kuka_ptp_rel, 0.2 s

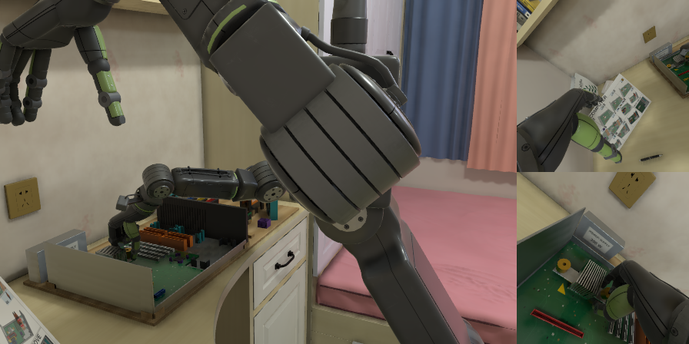R joints 37 10 -49 83 3 -81 57, 553 -53 59, 0 0 -100, 98 -18 0, 17, tips 15 25 124, 15 70 125, 7 44 74, -10 40 66, -22 39 59. L joints 89 104 -40 120 104 -96 22, 285 432 472, 0 -2 -100, -100 0 0, 96, tips 15 12 123, 21 -106 124, 4 -106 125, -13 -107 122, -28 -104 102. Torso joints 458. Base. Camera -54 852 531, 27 -93 -25, -96 -28 -1

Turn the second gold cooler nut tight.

R: PTP_REL {A1 -0.22, A2 3.78, A3 0.39, A4 2.07, A5 2.41, A6 0.84, A7 -0.61}
R: GRIP(16.6)
L: PTP_REL {A1 -0.01, A2 -0.12, A3 0.12, A4 -0.12, A5 -0.01, A6 -0.15, A7 0.00}
